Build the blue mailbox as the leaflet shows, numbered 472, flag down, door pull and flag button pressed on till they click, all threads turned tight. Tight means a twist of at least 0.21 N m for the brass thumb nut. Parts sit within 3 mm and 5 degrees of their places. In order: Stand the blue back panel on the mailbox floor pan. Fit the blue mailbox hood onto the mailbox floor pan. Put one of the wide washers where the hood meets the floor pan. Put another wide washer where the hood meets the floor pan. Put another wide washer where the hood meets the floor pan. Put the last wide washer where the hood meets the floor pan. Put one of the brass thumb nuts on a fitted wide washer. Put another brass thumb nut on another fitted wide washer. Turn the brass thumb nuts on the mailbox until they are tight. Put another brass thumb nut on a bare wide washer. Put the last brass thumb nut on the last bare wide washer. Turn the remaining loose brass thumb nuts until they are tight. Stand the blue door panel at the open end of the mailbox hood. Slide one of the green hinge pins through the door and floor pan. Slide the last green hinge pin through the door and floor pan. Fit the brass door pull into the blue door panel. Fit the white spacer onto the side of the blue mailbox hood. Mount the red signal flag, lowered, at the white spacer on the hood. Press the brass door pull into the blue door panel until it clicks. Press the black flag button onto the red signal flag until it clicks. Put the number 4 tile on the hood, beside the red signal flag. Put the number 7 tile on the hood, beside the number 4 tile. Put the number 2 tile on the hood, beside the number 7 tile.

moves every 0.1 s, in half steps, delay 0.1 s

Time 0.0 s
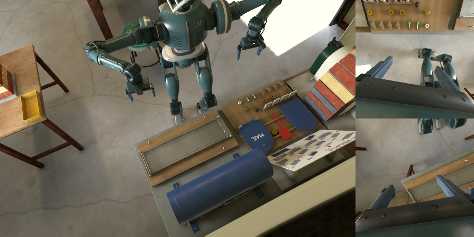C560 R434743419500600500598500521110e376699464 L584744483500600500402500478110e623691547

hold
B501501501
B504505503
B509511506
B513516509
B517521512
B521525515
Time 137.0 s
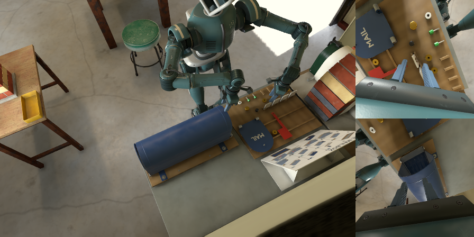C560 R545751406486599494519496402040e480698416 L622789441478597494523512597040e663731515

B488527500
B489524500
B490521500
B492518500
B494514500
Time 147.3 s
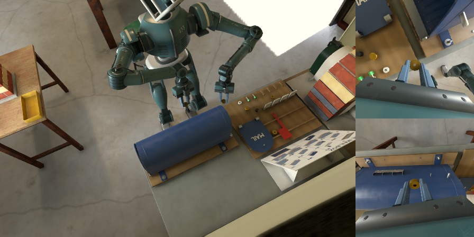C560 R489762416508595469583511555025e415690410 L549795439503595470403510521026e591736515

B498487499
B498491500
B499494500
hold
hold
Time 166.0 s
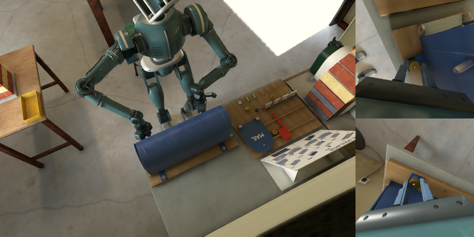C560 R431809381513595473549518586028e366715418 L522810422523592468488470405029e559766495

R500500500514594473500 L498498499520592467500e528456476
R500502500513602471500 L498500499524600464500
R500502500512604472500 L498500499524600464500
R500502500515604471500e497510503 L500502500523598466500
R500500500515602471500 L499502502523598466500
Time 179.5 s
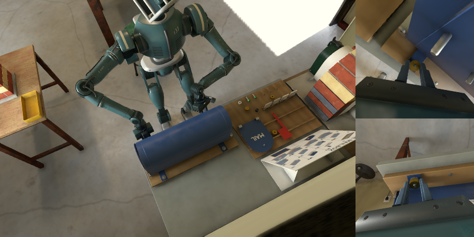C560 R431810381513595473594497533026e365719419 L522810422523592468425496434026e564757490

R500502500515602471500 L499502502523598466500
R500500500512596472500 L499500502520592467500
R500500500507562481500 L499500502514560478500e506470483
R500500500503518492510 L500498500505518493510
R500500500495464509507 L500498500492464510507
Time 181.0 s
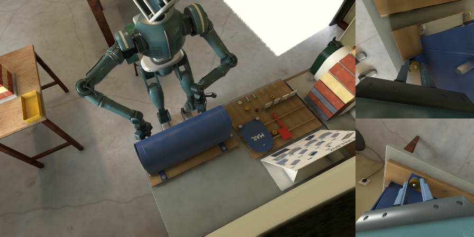C560 R431810381513595473562513577027e366716418 L522811422523592468472474407028e561764494

R500500500513602471500 L498500499523600466495
R500502500514602473500 L498500499524598464500e520456475
R500500500514602473500 L500502500524598464500
R500500500513602471500 L499502502523598466500
R500500500512596472500 L499500502522592468500e514458479
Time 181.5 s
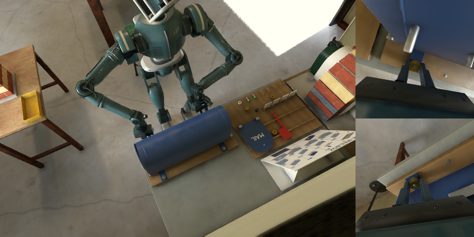C560 R431810381512596473599486496027e364721420 L522811422522592467407510464027e566753488

R500500500507562481500 L499500502514560478500
R500500500503518492510 L499500502505518491510
R500500500495464509507e503492497 L499500502492464510507
R500500500490422522500 L501498498482424526500
R502500501488400528500 L503500499479404535500e488540521
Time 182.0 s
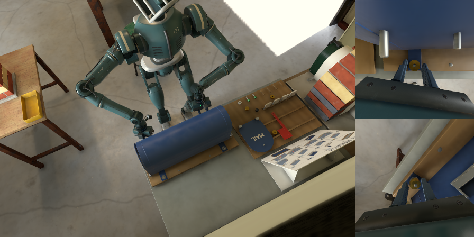C560 R431810381513595473599486497034e364720420 L522811422523592468407510464034e566753488

R500500500488396528500 L503500499476400536500
R500500500486398527500 L501498498477400534500
R500500500485398529500e509482493 L500498500477402534500e479540522
R500500500487398529500 L502500501476402536500
R500498500488404528500 L503500499478408532500
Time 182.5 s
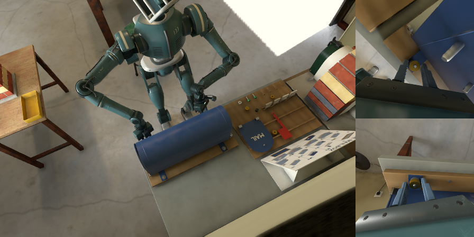C560 R431810381513595473568511572034e365718419 L522810422523592468464477409034e562761493

R498500499492438516500 L502500501486440521500
R500500500497476508500
hold
R500500500500500500500
hold
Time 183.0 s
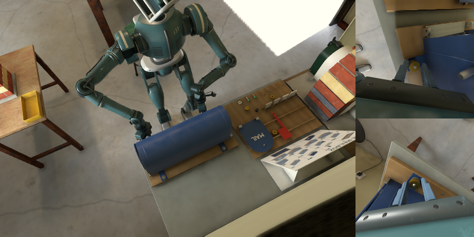C560 R431810381513595473536521591034e366715418 L522811422523592468501467406034e559767496

R500500500 L498500499500500500500
hold
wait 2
R502500501
hold
hold
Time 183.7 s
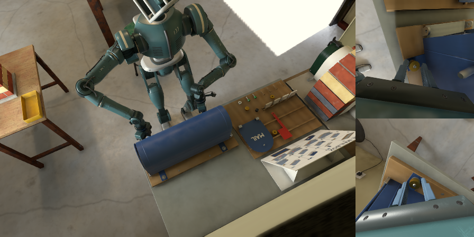C560 R431810381513595473536521591034e366715418 L522810422523592468501467406034e558767496

hold
R500500500501514496490 L500500500504514495490
R500500500503528492500 L500502500505528491500e512484491
R500500500505534491500 L500502500508532488500
R499502502506534489500 L500500500508532488500
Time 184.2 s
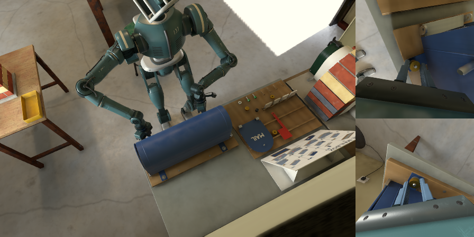C560 R431810381513595473551517584027e366716418 L522811422523592468485471406028e560765495

R502502501504534489500 L498500499508534488500
R502502501504538489500 L497500501508538488500
R502502501509560482500 L497500501514558479500
R502502501513586475500e497508501 L497502501519584471500e521460478
R502502501515600471500 L497502501523596466500
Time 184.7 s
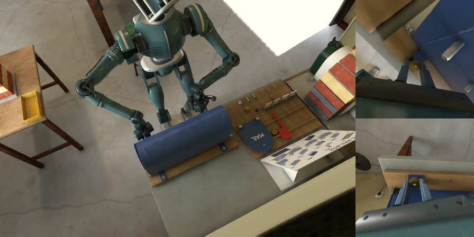C560 R431810381513595473582505557026e365718419 L522811422523592468446485417027e562762493

R504500501513602471500 L499502502523598466500
R504500501513602471500 L499500502523598466500
R503500503512596472500 L499500502522592468500e513456477
R503500503509562482500 L497500501514560479500
R504500501503518492510 L497498501505518493510
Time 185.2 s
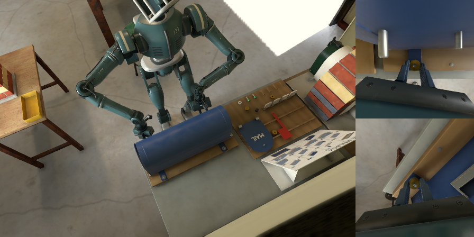C560 R431810381512596473593480470027e364722420 L522811422522592468403520489027e567749486

R504500501495464507507 L498498499492466512507
R502500501491420520500e504484495 L498498499482424526500
R498498499488400528500 L503500499480404533500
R499498497488396528500 L503500499477400534500e486542522
R500500500488396528500 L503500499477400534500
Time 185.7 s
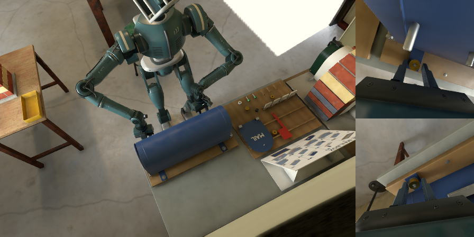C560 R431810381513595473594497534034e365719419 L521811422523592468426495433034e565757490

R500500500485398529500 L500498500476400536500
R500500500485398529500 L502500501476400536500e477542524
R500500500489410526483 L503500499478414531483
R500500500498480506500e503490497 L501500498496482505500
R500500500508556484500 L500500500512554479500
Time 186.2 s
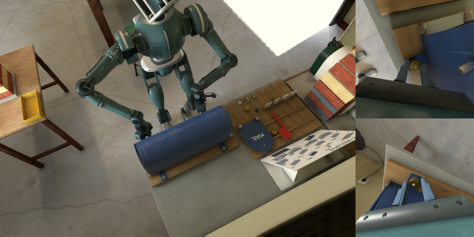C560 R431810381513595473545519587028e366716418 L521811422522592468491469405029e560766495

R502500501512594472500 L500500500520592467500
R502502501513602471500 L499500502523598466500e524454475
R502502501515604471500 L497502501524598464500
R502504501515604471500 L501504498523598466500
R504502501513604469500 L500504500523598466500
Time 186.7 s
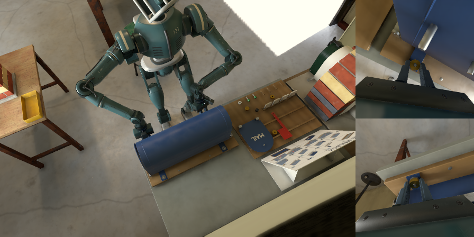C560 R431810381511596473599493515025e365720419 L521811422523592468415503448026e566755489

R504502501513596469500e494510506 L500502500521594465500e513456477
R504502501508562477500 L500500500515562476500
R504502501503520491510 L498500499505522491510
R504502501496464505508 L498500499494470511507
R504502501489420517500 L501498498484426526500
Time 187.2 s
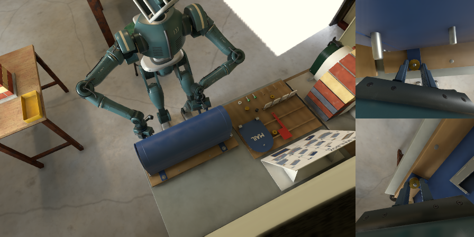C560 R431810381512596473594481473031e364721420 L521811422522592468403519486036e567749486

R498500499487402525500 L503500499480406533500e488540521
R498500499488398528500 L502500501477402534500
R501500498488398528500e509484493 L500500500477402534500
R500500500485398529500 L500500500477400534500
R500500500485396529500 L503500499477400534500e478540520
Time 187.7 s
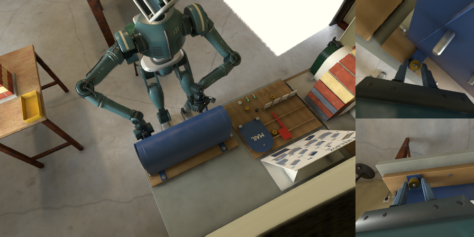C560 R432810381513595473575508565034e365718419 L521811422523592468456481412034e562761493

R500500500489410526483e506484494 L503500499481414529482
R500500500498478506500 L501498498495480507500
R500498500508554484500 L498500499511552483500
R502500501512594472500 L500500500520590469500
R502500501515602471500 L500500500521598465500e524456475
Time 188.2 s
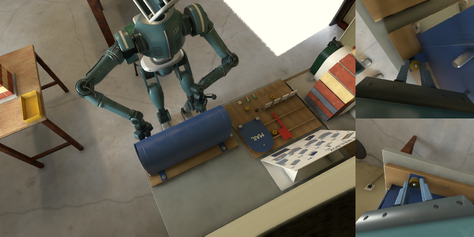C560 R431810381513595473574509567027e365718419 L522811422523592468456481412027e562762493

R501502503515604471500e497510503 L499500502521598465500
R501502503514598473500 L497502501520592467500
R501502503509562482500 L500502500514560479500
hold
R504502501501506496500
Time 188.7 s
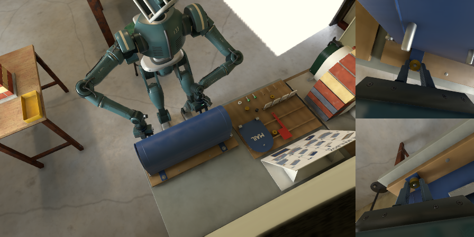C560 R431810381512595473599490511026e364720420 L522811422523592468412505452027e566753489

hold
hold
L500500500504512495500
L500500500505522491500
L501500498506526489500
L501500498506524489500
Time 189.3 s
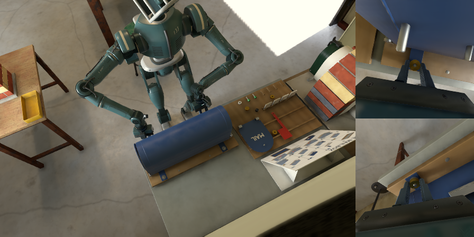C560 R431810381512595472599490510026e364720420 L522811422522592467408509462027e566752488

L501500498505516493500
hold
hold
L501500498504510495500
L501500498506522489500
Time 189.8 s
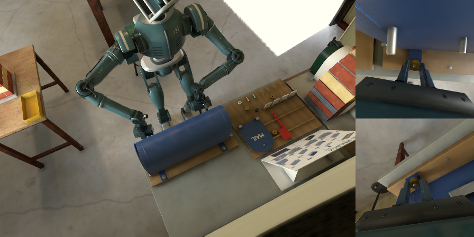C560 R431810381512595473599490510026e364720420 L522811422522592467405513471026e567751488

L500500500507526487500
L500500500506526489500
L500500500505520493500
hold
hold
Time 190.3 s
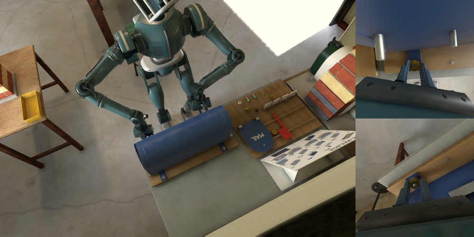C560 R431810381512595473599490510026e364720420 L522810422522592468403520488027e567749486

R504502501501502498510 L500500500501504496510
L500500500501504496509
hold
R500500500501500498500 L502500501
R498496499 L502496501
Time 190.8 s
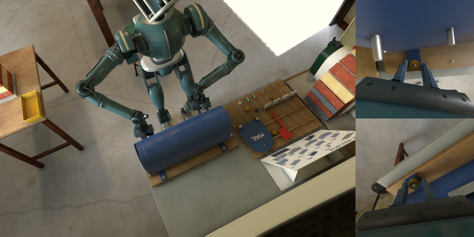C560 R432810381513595473599490509036e365720420 L522811422523592468403521490036e567749486

R498480499 L500480500
R499458502503502499500 L499464502502502501500e509478493
R503428510507514498500 L497458509506514502500
R507404517512528496500 L496462518510528501500
R513392528515536495500 L495468526512534502500
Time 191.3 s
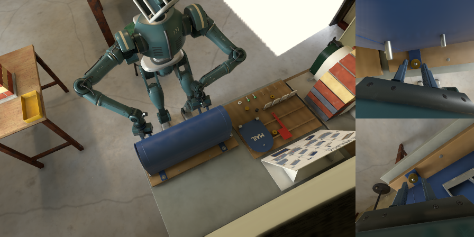C560 R432799383512596475599488502036e361716422 L521803423520593469402520497036e570744486

R517392536517536495497e494464504 L495474532512536502504e513486511
R522396540516536497500 L493478538512536502500e522476516
R528398542515536499500 L494478540512536502500
R535402544515538499500 L493480542509536503500
R541406546515538499500 L493486544509538503500
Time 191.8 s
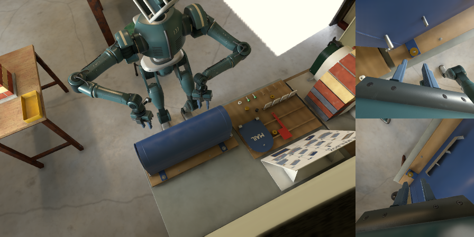C560 R437773391510598484595486471033e361708422 L520797431510596474406517528040e575739490

R549410547515536499500 L494488547509538503500
R559416549516536502500 L495490549509536505500
R573430545516536502500 L495492549507536505500
R587446542514538503500e584452466 L495494549506536506500
R599474533514538503500 L496496552506536506500
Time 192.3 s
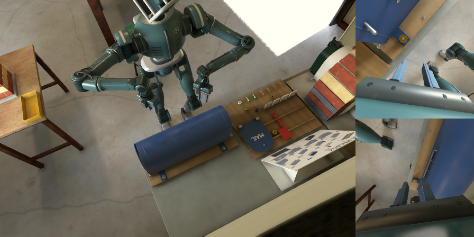C560 R453749405506600497577493437033e378696414 L518794445497598480422510562040e582735499

R599498525512534502500 L496498552504534506500
R566508513508522501500 L497500533503522503500
hold
L498500499500502500500
R498500499
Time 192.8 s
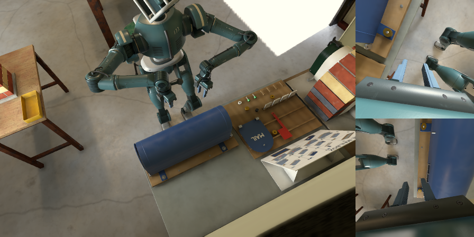C560 R469748409504600503563500422033e392693410 L517793453490598485436505576040e584734504

hold
hold
hold
R498500499
hold
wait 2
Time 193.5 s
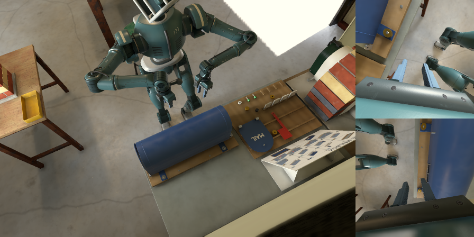C560 R469748409504600503563500423033e392693410 L517793453490598485436505576040e584734504

B500501500
B502503500
B503506500
B505510500
B507513500
R500500500 B509516501
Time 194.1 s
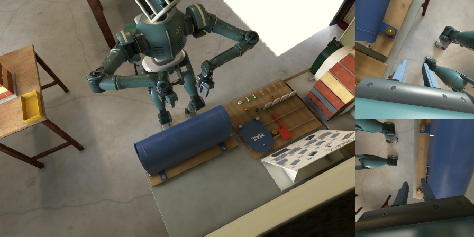C560 R473748409504600503563499423033e396693410 L521793453490598484436506576040e588734504

B510519501
B511523501
B513526500
B514528500
B515530500
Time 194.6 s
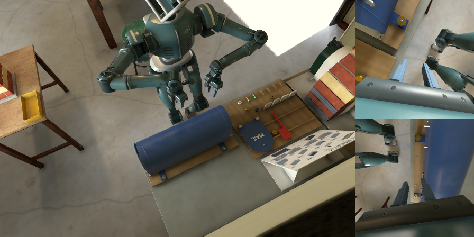C560 R487748409504600503563499423033e410693409 L535793453490598484436505576040e602734504

B516532501
B518534501
L502500501 B519535501
B519537501
B520539501
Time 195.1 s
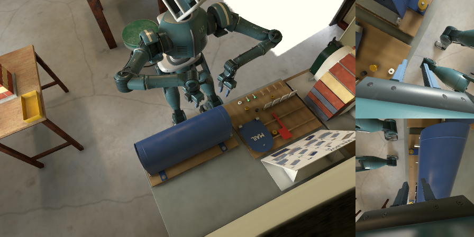C560 R506748408504600503564500423033e426693408 L553793452490598485435505576040e618734503

B520540501
B521540501
B521540501
B521540501
B520540501
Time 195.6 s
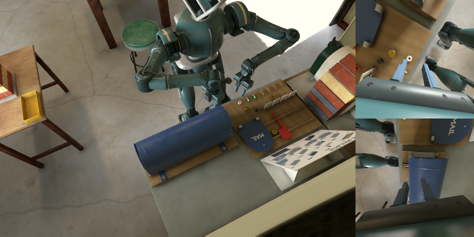C560 R532748407504600503564499423033e455693407 L580793451490598484435505576040e647734503

B520540501
B520539501
B520538501
B519536500
B518535500
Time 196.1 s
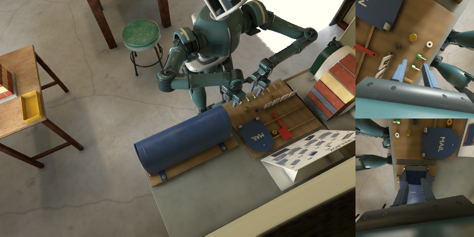C560 R553748406504600503564500423033e474693406 L601793451490598484435505576040e665734503

B517533501
B516531501
B515529501
B513526500
B512523501
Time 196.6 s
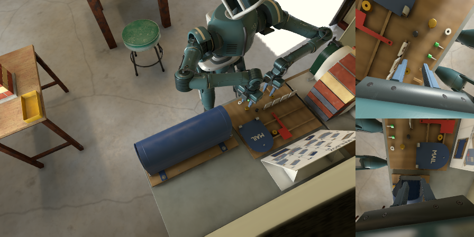C560 R574748405504600503564500423033e497693405 L621793450490598484435505576040e688734502

B510520501
B509518500
B507515500
B506511500
B504508500
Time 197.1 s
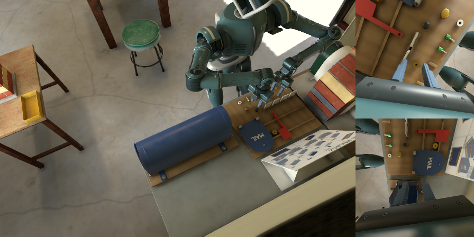C560 R584748405504600503564500424033e507693405 L631793450490598484435505575040e698734502

hold
B501501500
hold
hold
hold
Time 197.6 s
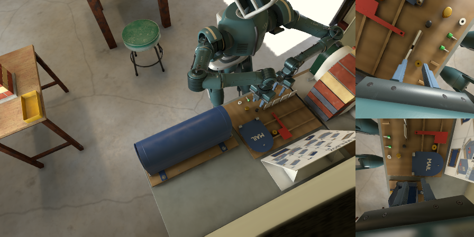C560 R585748405504600503564500424033e508693404 L632793450490598484435505575040e699734502

hold
hold
R539524497506516502500 L497502520501516503500
R576550495511530506500 L495506543502530507500
R590570492512536508500 L498512554501536509500
R582576485513538507500 L498516552501538509500
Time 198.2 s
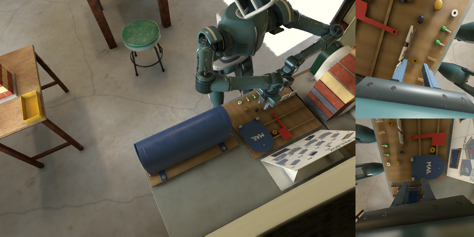C560 R597756404502600509551507414033e522697402 L632795457484598487448503586040e701733508

R571584479513538507500 L501526539501538509500
R564590476512538508500 L507534517499536508500
R560594475509538510500 L509534486499530508500
R556598473509538510500 L505526463500524506500
R551600471509538510500 L500522464499518504500
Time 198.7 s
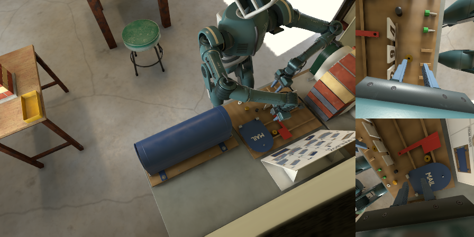C560 R614780398498598519518519403033e543711402 L633802459474596494476500597040e701734512

R544604473510536512500 L499520480499510502500
R534604476509536512500 L499512496499504502500
R526600482508538513500 L500504500
R513568488501562520500 L500502500
R506528496496590528500
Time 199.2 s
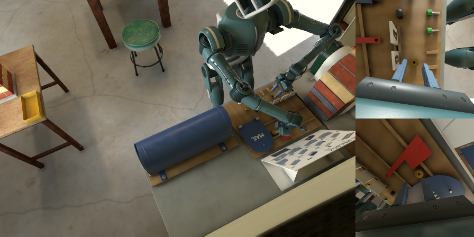C560 R622804393495596529476527407033e562729411 L633805456472596495481500598040e701736510

R501502496493606531500
R500500500493610531500
R498500499492610533500
R498500499495604532500e504488499
R501498498497568520500
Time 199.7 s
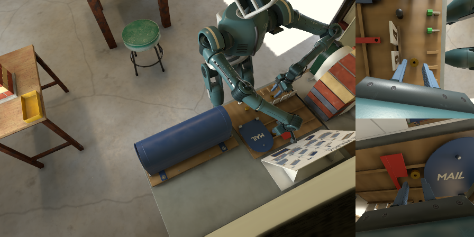C560 R622805392495596529405504469033e563728411 L633805456472596495480500598040e701736510

R500500500497528508500
R502500501499506502500
R500500500
hold
hold
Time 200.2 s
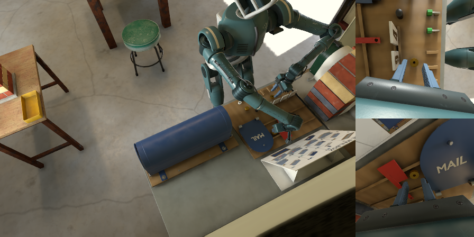C560 R622805392495596528402500481033e563727411 L633805456472596495480500598040e701736510

hold
R499500496489500490500
R500500494480498480500
R498498495475498476500
R501500498475498476500
R503500499473498475500
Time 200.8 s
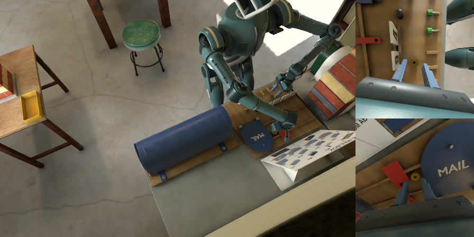C560 R622805391506598517402509480033e554722406 L633805456472596495480500598040e701736510

R502500501472498477500
R499498504474500478500
R498496506475492480500
R499496504474454489500
R499498502470414500500
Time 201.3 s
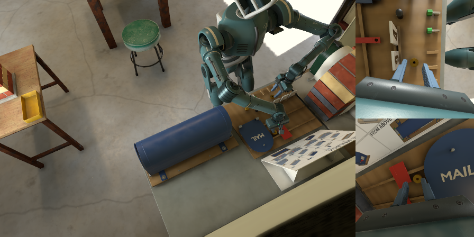C560 R622804392528596492408524469033e542713402 L633805456472596495480500598040e701736510

R498500499468394508500
R500500500468392512500
R500500500468392512500e504496501
R502500501469390510500
R500500500469390510500
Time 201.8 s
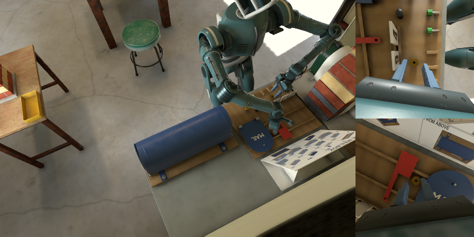C560 R622804392529595491473499404033e542713402 L633805456472596495480500598040e701736510

R498500499469390510500
R500500500467390509500e500498500
R500500500467390509500
R502500501467390509500
R500500500468390512500
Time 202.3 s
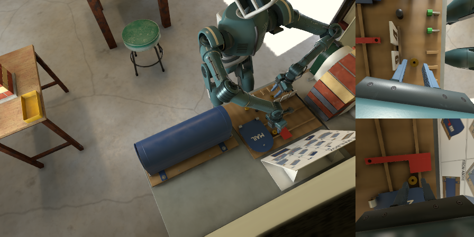C560 R622804392529595491558475423033e542713402 L633805456472596494480500598040e700736510

R500500500468390512500e504498501
R500500500469390510500
R500500500467390509500
R500500500467390509500e502496501
R500500500469390510500
